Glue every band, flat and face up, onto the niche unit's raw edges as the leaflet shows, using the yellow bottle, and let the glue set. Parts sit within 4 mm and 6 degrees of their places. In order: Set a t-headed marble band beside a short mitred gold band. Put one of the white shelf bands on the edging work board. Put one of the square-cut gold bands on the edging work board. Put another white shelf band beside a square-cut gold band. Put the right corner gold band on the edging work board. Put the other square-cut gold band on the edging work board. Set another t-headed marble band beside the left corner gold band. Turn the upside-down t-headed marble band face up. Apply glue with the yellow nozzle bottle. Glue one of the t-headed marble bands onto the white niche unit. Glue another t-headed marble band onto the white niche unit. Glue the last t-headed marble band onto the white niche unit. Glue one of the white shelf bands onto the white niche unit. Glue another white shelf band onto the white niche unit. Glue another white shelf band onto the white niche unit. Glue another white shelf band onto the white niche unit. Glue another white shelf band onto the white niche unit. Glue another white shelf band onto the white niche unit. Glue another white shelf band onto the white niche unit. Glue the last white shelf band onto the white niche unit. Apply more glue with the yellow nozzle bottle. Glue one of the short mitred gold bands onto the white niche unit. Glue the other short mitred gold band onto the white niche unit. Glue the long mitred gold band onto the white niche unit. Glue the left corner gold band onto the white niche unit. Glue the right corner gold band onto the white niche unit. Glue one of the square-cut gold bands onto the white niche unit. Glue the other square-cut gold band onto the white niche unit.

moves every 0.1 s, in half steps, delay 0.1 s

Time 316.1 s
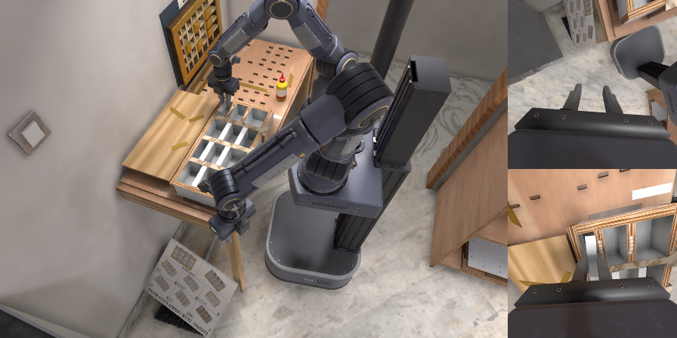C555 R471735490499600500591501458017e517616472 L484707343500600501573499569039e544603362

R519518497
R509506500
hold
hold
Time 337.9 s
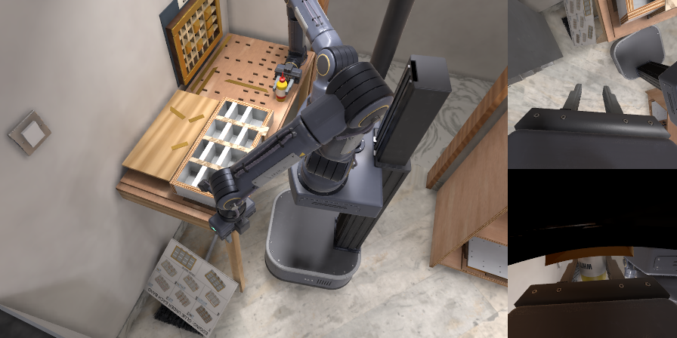C555 R523744518463509407593500463044e537662562 L484707343500600501573499569039e544603362

R503498499500500500492
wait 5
R501494498
R501488498
R501482498
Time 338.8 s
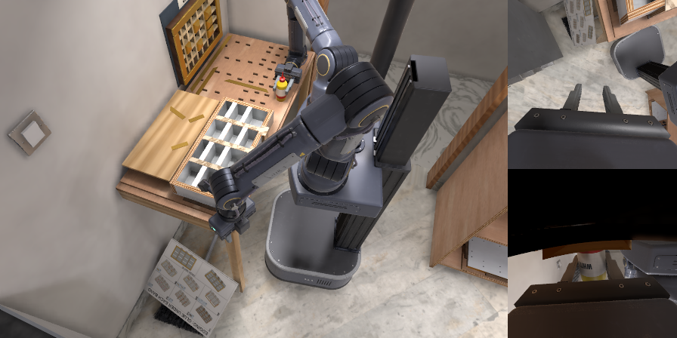C555 R523743518463509407593500463043e537661562 L484707343500600501573499569039e544603362

R503478499
R503484499
hold
hold
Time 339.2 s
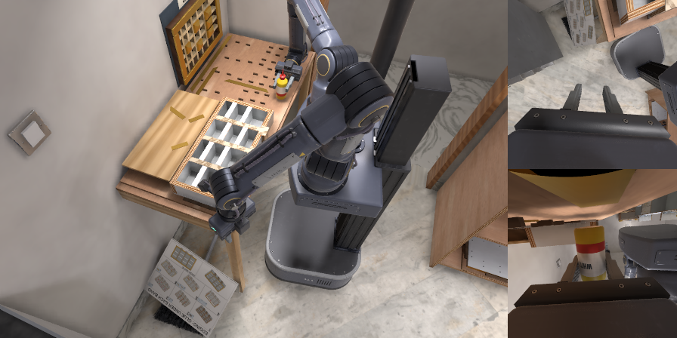C555 R523740518463509407593500463043e537658561 L484707343500600501573499569039e544603362

R500478500
R500456500500498500500
R499450497507490499500
R499456493512482497500
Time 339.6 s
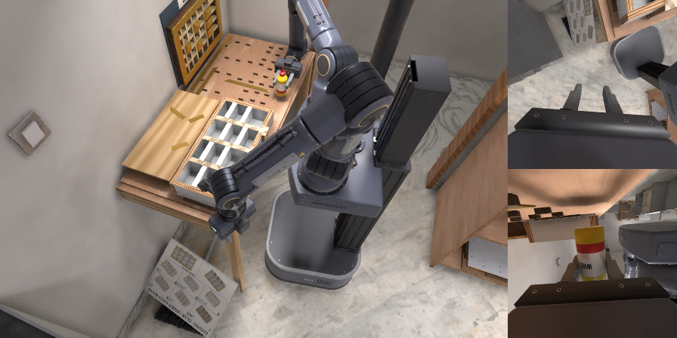C555 R523735518464509407593500464043e538654560 L484707343500600501573499569039e544603362

R499468493516474494500
R501478494520470496500
R500484496521468496500
R497484497523466497500
